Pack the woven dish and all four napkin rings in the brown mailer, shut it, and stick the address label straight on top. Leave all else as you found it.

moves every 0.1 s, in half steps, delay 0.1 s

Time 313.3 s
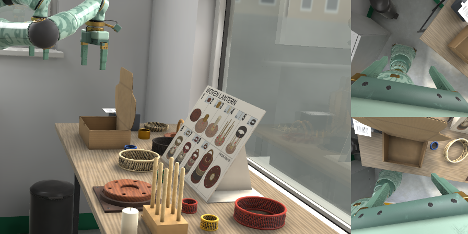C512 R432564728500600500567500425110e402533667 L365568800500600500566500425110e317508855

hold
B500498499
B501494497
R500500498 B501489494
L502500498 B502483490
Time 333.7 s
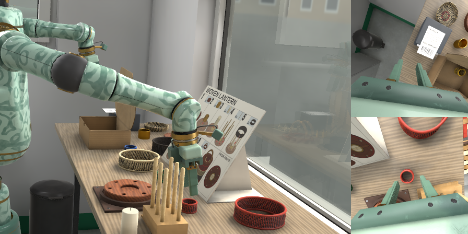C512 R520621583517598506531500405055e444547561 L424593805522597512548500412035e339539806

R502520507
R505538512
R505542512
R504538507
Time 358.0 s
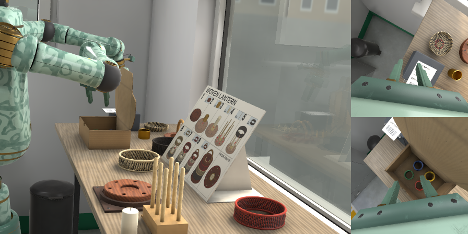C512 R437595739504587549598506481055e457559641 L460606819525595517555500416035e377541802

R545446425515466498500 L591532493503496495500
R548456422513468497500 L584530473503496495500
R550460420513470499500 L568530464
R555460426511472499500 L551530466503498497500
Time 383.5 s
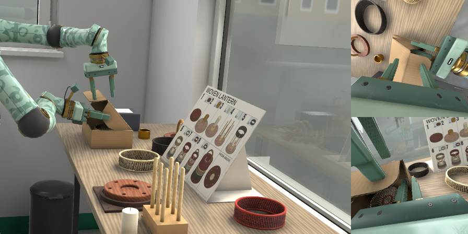C512 R448606718594519529529502404012e404596630 L444591724516599505407517468056e389543778

R434484476e473516484
R444482469499500502500e478510475
R488480457499492516500e502476444
R532478449499482533500e529430415
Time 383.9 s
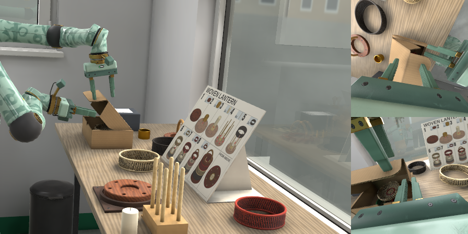C512 R438602711592524532532503405012e401596623 L444591724516599505407517468055e389543778

R569488462496476543500e546398415
R592502485497472547500e550390437
R600516508497472551500e549402468
R599524525497472551500e548422501
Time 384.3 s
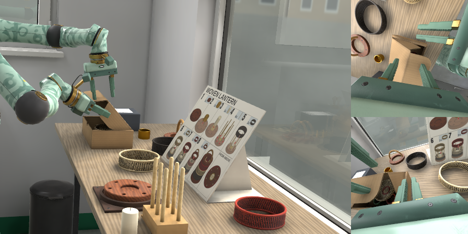C512 R455603708572552546547513413012e411576610 L444591724516599505407517468056e389543778

R593528538497472551500
R587532544497470551500
R581534551498472549500
R572534559499472548500
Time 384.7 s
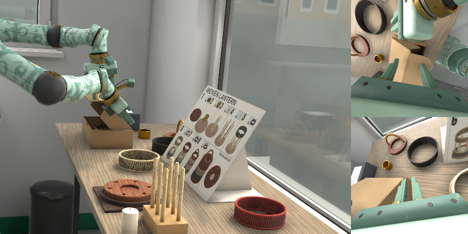C512 R473610717538573556556530423012e421565621 L444591724516599505407517468056e389543778

R544538571499474546500
R516542580498474543500
R495546574499480533500
R487544559500486521500
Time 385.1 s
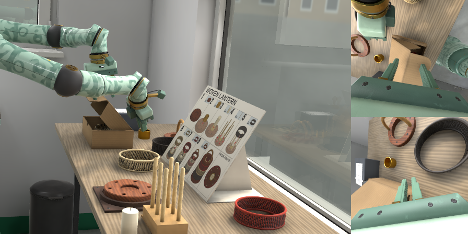C512 R479619733504580560557547433012e426565648 L444591724516599505407517468056e389543778

R489532532499494510500
hold
hold
R498500499
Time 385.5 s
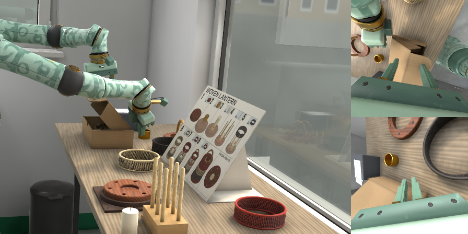C512 R477623737499580559557549434012e425567656 L444591724516599505407517468055e389543778

hold
hold
R492500498
R485500496 L500502500
